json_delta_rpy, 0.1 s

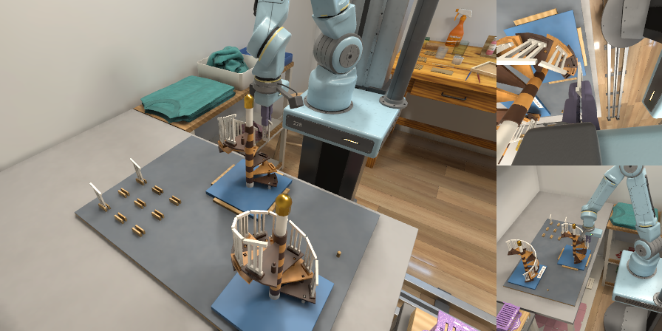R 389 -47 191, 0 0 -100, -100 0 0, 3. Base. Camera 939 286 566, -63 -45 -64, -57 82 -1

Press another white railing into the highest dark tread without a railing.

{"arm": {"position": {"x": 3.5, "y": -0.7, "z": -6.5}, "grip": 0.00}}
